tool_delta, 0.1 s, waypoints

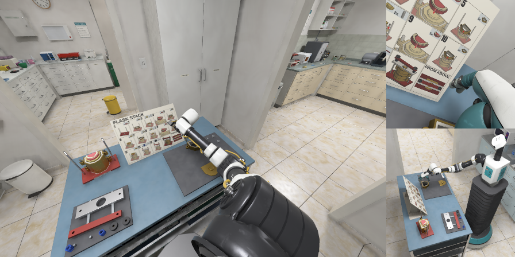R -64 556 647, -1 100 1, -33 -1 95, 96, tips 15 -10 124, 24 104 125, 6 105 125, -10 40 66, -22 39 60. Base. Head -51 38. Camera 1558, 0 62 78, 100 0 0

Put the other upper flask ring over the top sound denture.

R494498505500500500499t500500500i500501500r500500500l500500500 B500499499 E502500
